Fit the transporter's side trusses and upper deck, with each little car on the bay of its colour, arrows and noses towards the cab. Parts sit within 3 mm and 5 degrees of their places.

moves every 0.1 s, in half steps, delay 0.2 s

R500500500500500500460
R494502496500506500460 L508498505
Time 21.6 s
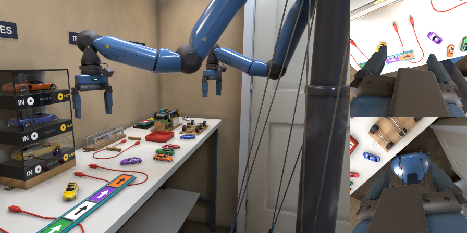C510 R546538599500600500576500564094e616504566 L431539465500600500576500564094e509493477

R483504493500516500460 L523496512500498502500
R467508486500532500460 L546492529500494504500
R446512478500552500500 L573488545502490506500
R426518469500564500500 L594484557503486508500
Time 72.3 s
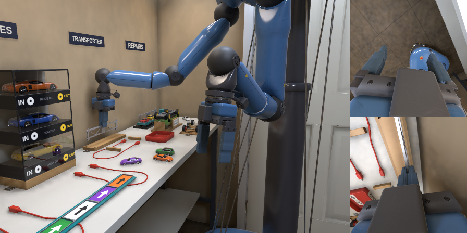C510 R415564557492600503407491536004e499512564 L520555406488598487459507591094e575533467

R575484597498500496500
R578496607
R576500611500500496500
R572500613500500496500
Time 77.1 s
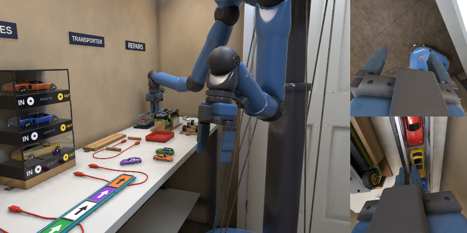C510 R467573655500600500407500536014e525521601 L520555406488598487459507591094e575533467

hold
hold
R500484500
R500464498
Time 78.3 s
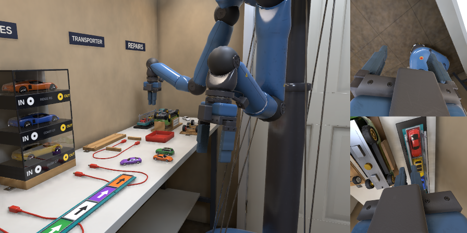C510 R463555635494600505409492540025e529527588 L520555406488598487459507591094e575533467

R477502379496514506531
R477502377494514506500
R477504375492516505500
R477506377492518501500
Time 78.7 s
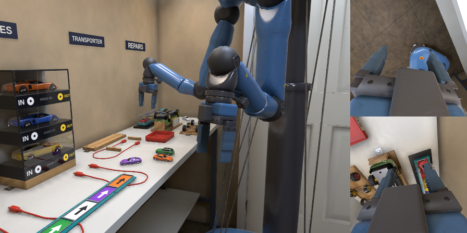C510 R459555611490599505413488547076e533529580 L520555406488598487459507591094e575533467

R479512377492520497500
R479520377491520493500
R479530377493518486500
R481536377497516484500
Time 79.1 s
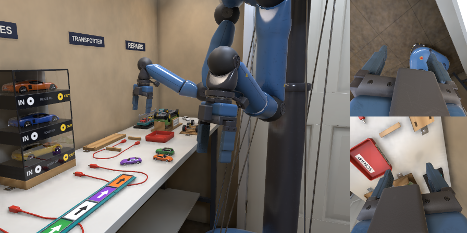C510 R454556584489599502420490559078e533530573 L520555406488598487459507591094e575533467

R481540377497514488500
R479542377498514494500
R479538377498512498500
R479534379500508498500
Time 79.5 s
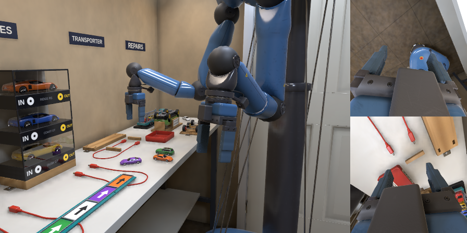C510 R450564557499600500428499569078e527528566 L520555406488598487459507591094e575533467

R480526389500506500500
R481520403498506500500
R487514431498504500500
R491508459
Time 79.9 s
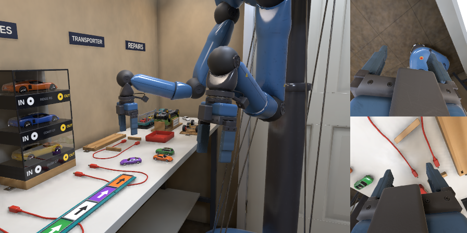C510 R446572528500600501433500574078e519523555 L520555406488598487459507591094e575533467

R497504482498502502500
hold
hold
hold
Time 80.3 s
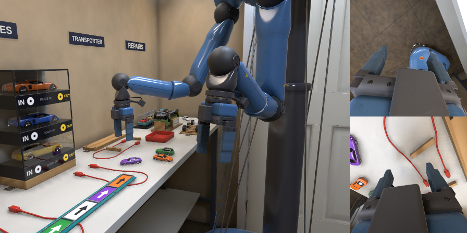C510 R444573520500600500435500576078e517522552 L520555406488598487459507591094e575533467

B500500501
B503504508
B510511522
B517520537
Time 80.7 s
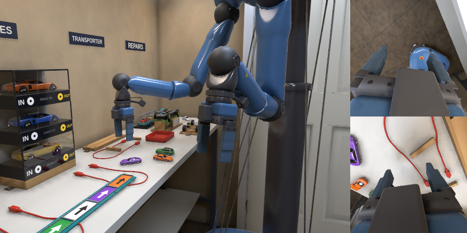C510 R444573520500600500435500576078e517522552 L520555406488598487459507591094e575533467

B522527550
B526533560
R497500492 B528537566
B529539569
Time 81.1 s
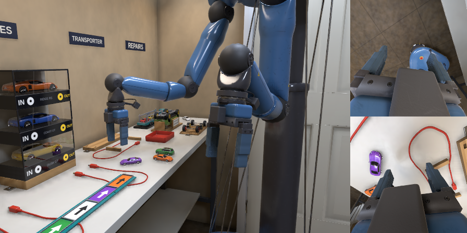C510 R440573498500600499427500569078e509522537 L527554393489598485450508586094e575533457

B529538569
B527535566
B524531558
B520526548
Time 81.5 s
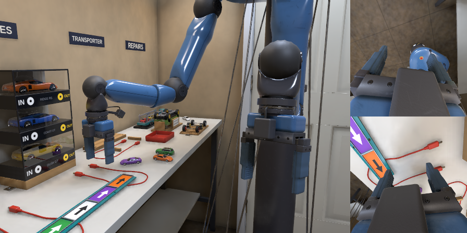C510 R437573448500600500414500552078e497522502 L545555363493598484433507574094e578533438

B515518535
B508510521
hold
hold
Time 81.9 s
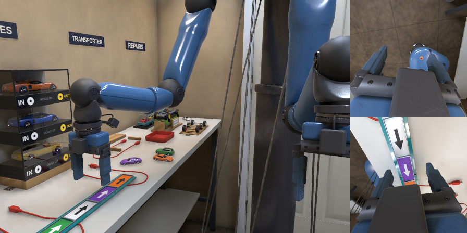C510 R442574413500600500408500538078e494522475 L562555346495599484423507563094e584533425

hold
hold
hold
hold
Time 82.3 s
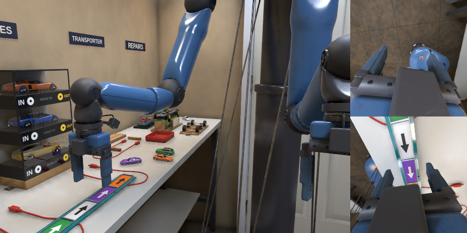C510 R443573413500600500407500537078e494522474 L563554346495598483422507562094e584533424

hold
hold
hold
hold
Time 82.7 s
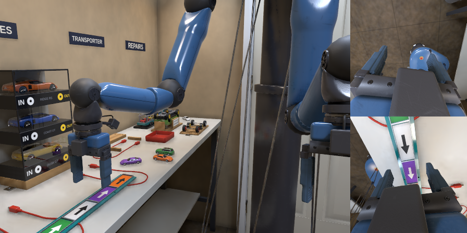C510 R443573411500600500407500537078e494522474 L563555345495598483422507562094e584533424

R500514496
R499530492
R499540492
R500544496
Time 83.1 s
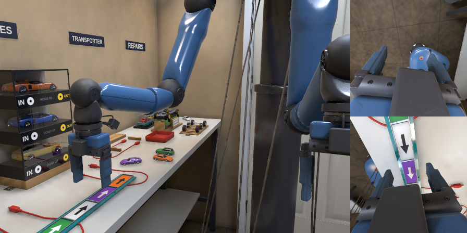C510 R443574412500600500407500537078e493522474 L563554346495598483422507562094e584533424

R500540498
R500532500
R500520500
R500512500
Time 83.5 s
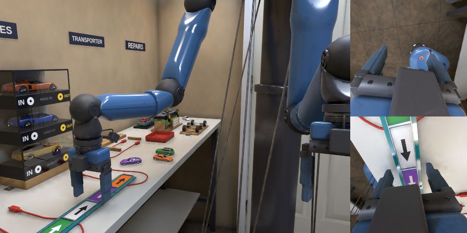C510 R443584410500600500407500537078e493521473 L563555346495598483422507562094e584533424

hold
hold
R500498500500500500472
R500500500
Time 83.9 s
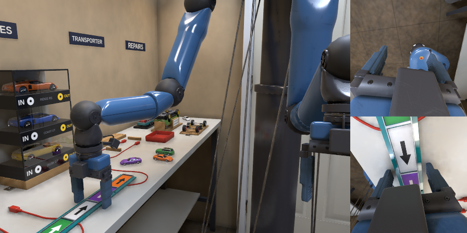C510 R443587410500600500407500537078e493521473 L563555345495598483422507562094e584533424

hold
R500500500
hold
hold
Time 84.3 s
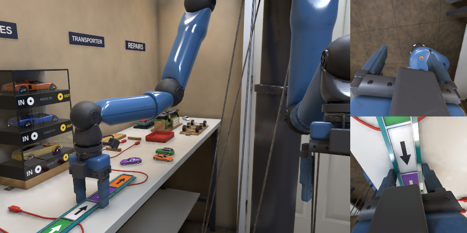C510 R443587410500600500407500537059e493521473 L563555346495598483422507562094e584533424

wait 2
R500488502
R500472506
R498448522498496502500
R497426542498492502500
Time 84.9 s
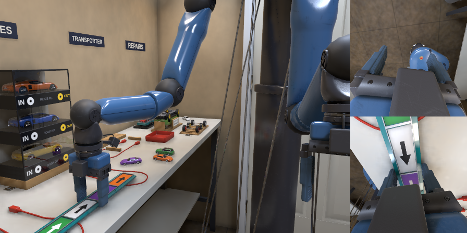C510 R443584411500600500407500537059e493522473 L563555345495598483422507562094e584533424

R495414567498488504500
R492412587498482506500
R491414601499478510500
R490420607497474514500
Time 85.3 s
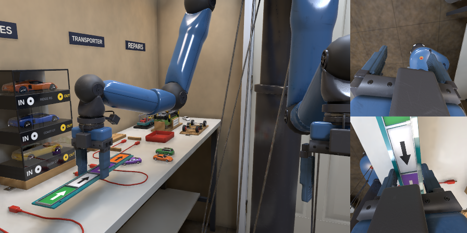C510 R442567424496600497404497528059e497526483 L563555345495598483422507562094e584533424

R490442609497472518500
R488464611497470518500
R490482611501472512500
R492494609505476508500
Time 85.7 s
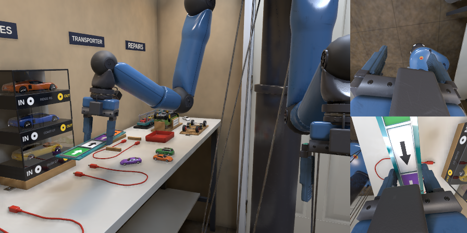C510 R440554445486599493401487511059e503530492 L563555346495598483422507562094e584533424

R491500597506480506500
R492502579504484504500
R496500554504490502500
R498500534502494502500
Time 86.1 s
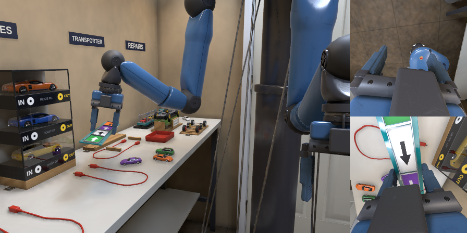C510 R437553469482598492402482492059e512533504 L563554346495598483422507562094e584533424

R499500516
hold
hold
hold
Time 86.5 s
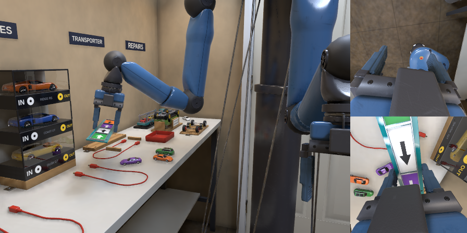C510 R437553473482598492402481489059e513533505 L563555346495598483422507562094e584533424

hold
B499499498
B495494490
B488487479
B481481469
B476476460
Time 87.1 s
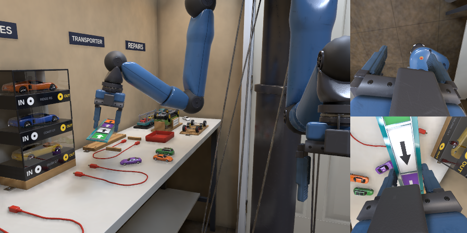C510 R437553477482598493402481491059e514533507 L561555347495599484423507564094e584533425

B472471452
B469468447
B466467443
B465466441
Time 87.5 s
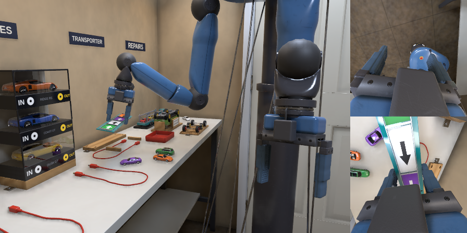C510 R442553511481598495402481504059e521533527 L547555366493598484432507573094e580533438

B466466442
B468468445
B470471449
B474474455
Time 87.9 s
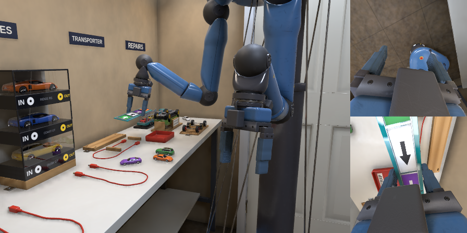C510 R455553554480598498404481521059e535533556 L533554392490598485446507584094e578533457

B480479463
B485484473
B491490484
hold
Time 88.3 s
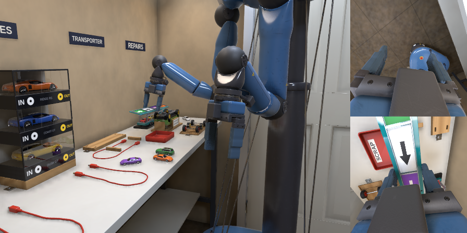C510 R469553583480598501408481534059e550533576 L526554413488598486458507590094e579533472

hold
hold
hold
hold
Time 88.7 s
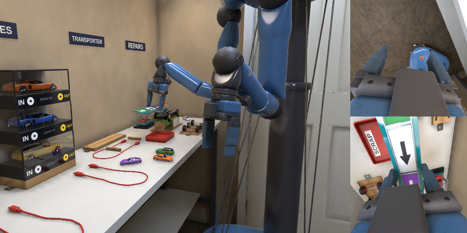C510 R471553587480598501408481535059e553533579 L524554415488598487459507591094e579533475

hold
hold
hold
hold
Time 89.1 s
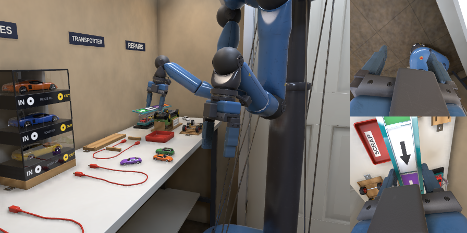C510 R471553587480598501408481535059e553533579 L525554415488598487459507591094e579533475

hold
R499498514
R498498534
R497500564
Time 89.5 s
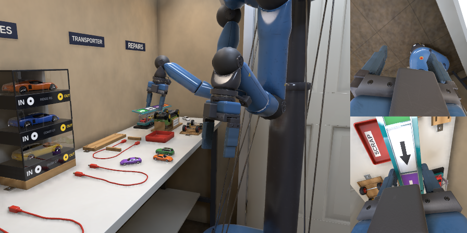C510 R471553587480598502408481535059e553533579 L524555415488598487459507591094e579533475

R492500591
R490500611502500498500
R491500623504502496500
R491498627504502496500
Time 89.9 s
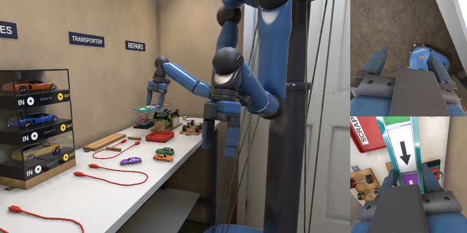C510 R470553603480598501408481535059e550532582 L525555415488598487459507591094e579533475

R491498627504500494500
R491498627503500492500
R491498627501502490500
R493500627499502486500
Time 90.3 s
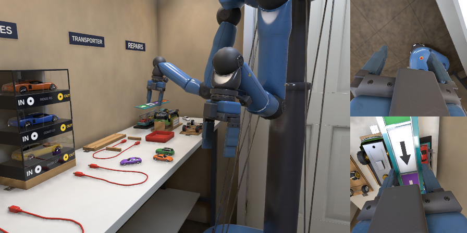C510 R467553634486599503407486535059e537529594 L524555415488598487459507591094e579533475

R493502623497500484500
R493510605495500486500
R496524584495500490500
R498544552
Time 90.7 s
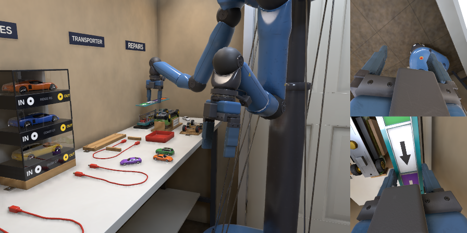C510 R466554658495600500407496536059e528522607 L524555415488598487459507591094e579533475

R498556526502500498500
R499548508
R498530500
R500514498
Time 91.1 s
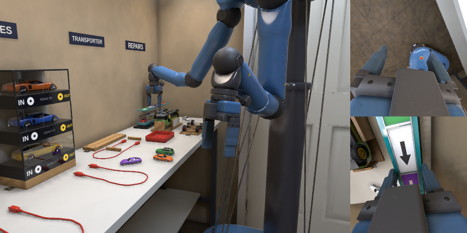C510 R466564668499600498407500536059e524517615 L524554415488598487459507591094e579533475

hold
hold
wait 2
R500500500
R500504500
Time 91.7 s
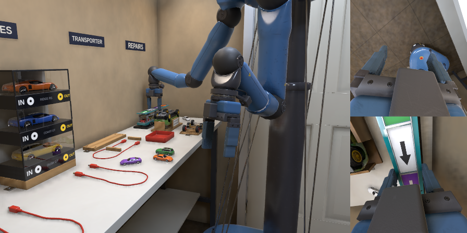C510 R465567668499600499407500536059e524517614 L524554415488598487459507591094e579533475

R500506500
R500508500
R500510500
R500510498
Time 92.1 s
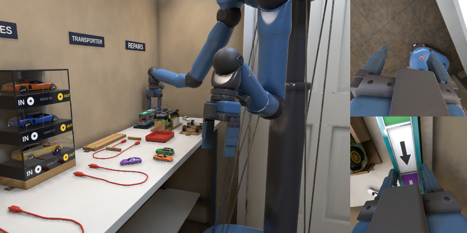C510 R465568668499600499407500536059e524517614 L524555415488598487459507591094e579533475

R502510498
R502506500
hold
hold
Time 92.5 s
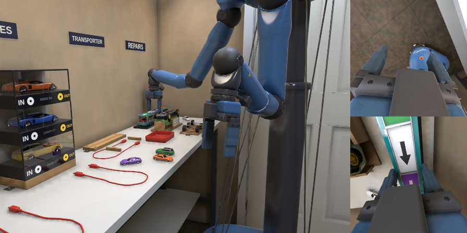C510 R465570668499600499407500536059e524517614 L525555415488598487459507591094e579533475

R500504500500500500512
hold
hold
hold
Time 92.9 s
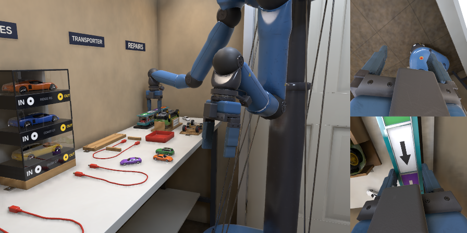C510 R466571668499600499407500536068e524517614 L525555415488598487459507591094e579533475

hold
R500498500
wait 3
R500482500
R500462498
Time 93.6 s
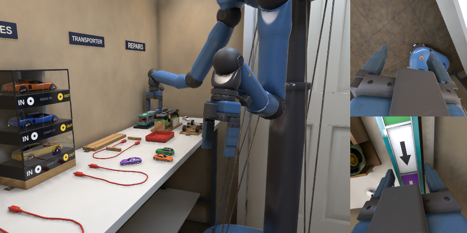C510 R465571668499600499407500536071e524517614 L525555415488598487459507591094e579533475

R501442486500498500500
R504436466500494500500
R507454433502490502500
R511480405502484502476
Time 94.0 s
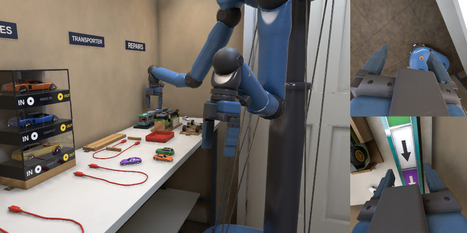C510 R466561666499600499406499535071e525518612 L524554415488598487459507591094e579533475

R512494385504478506500
R511498375507474512500
R513500369507468512500
R513502369507464508500
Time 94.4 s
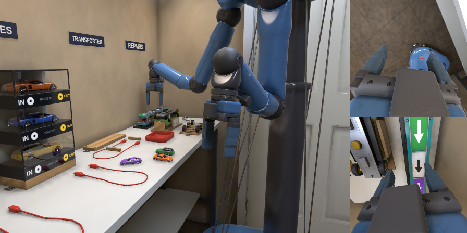C510 R467557648496600501403496524071e530524602 L524555415488598487459507591094e579533475

R513502369504464506500
R513500367500464506500
R513500369498462504500
R513502367500462502500
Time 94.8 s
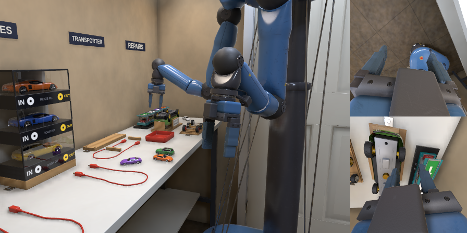C510 R471557615488599505401488495047e547532584 L525555415488598487459507591094e579533475

R515506367500462500500
R515510367498462498500
R515514367496464496500
R515518367498464494500
